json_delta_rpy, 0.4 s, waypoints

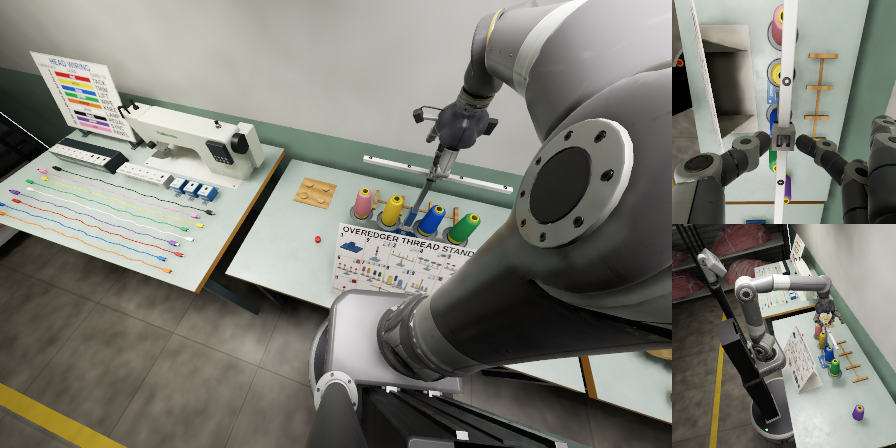R 466 -69 1134, 4 -2 -100, 98 -22 5, 28, tips 0 -27 175, 30 106 172, 0 24 177, -30 96 176. Base. Camera 8 162 1568, 51 4 -86, 9 -100 0

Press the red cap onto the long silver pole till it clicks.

{"arm": {"position": {"x": 24.8, "y": 46.4, "z": 38.5}, "rotation": {"roll": 0.0, "pitch": 0.1, "yaw": 0.0}, "grip": 0.40, "thumb": {"thumb_x": 0.0, "thumb_y": -16.0, "thumb_z": 0.0}, "index": {"index_x": 0.0, "index_y": 11.9, "index_z": -8.3}, "middle": {"middle_x": 0.0, "middle_y": 16.0, "middle_z": 0.0}, "ring": {"ring_x": 0.0, "ring_y": 23.8, "ring_z": -14.6}}, "base": {"forward": 0.1, "left": 0.0, "turn_left": 0.0}}
